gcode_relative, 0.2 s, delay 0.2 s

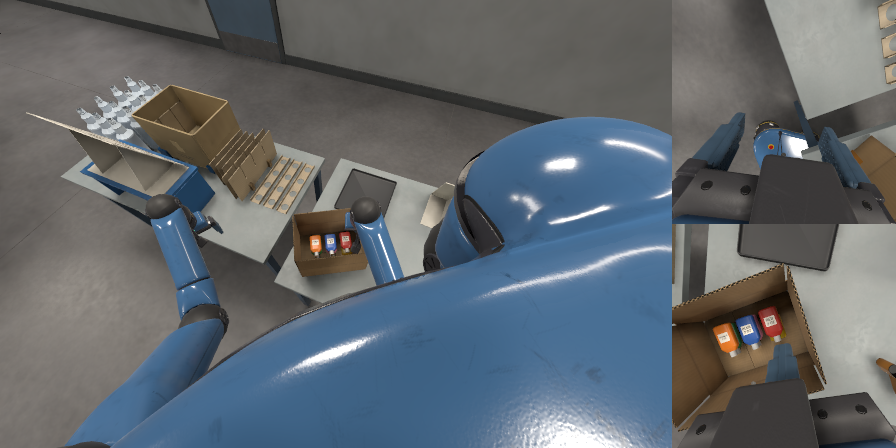R 358 -280 242, 23 -14 -96, -53 -85 0, 0. L 603 198 229, 10 1 -99, 9 -100 0, 94. Base. Head -30 62. Camera 87 -33 947, 41 -24 -88, -50 -86 0

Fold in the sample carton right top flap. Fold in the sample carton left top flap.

T1 G91 G1 X0.0 Y0.0 Z0.0 A0.0 B0.0 C0.0 S0.4
M100 (base) -29.2 -6.0 -6.6
